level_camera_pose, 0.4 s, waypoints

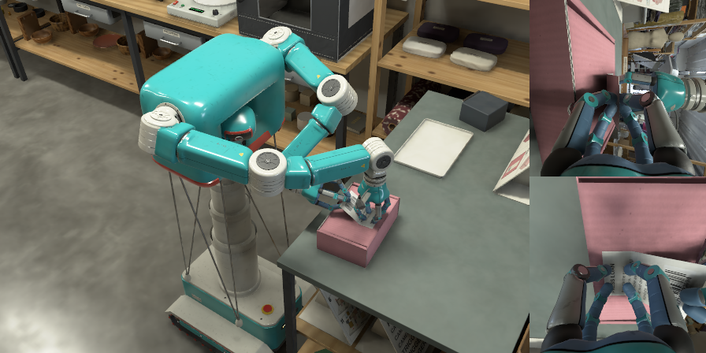R 236 1118 1133, 0 100 -2, -23 2 97, 27, tips 0 -20 123, 21 0 123, 0 20 123, -19 0 122. L 169 1092 1174, 93 25 -26, 35 -73 58, 7, tips 0 11 121, 10 0 122, 0 -10 123, -10 0 123. Base. Camera 1206, -4 65 76, 100 6 0
R559780533500600498477502597027t500500500i500500500m500500500r500500500 L542773544593525474535427558007t500500500i500500500m500500500r500500500 B500500500

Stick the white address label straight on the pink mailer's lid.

R559782533499600499477501597033i499500500m500505502r495500503 L541773545590525465542427554008t500499500i501500500m500499500r499500500
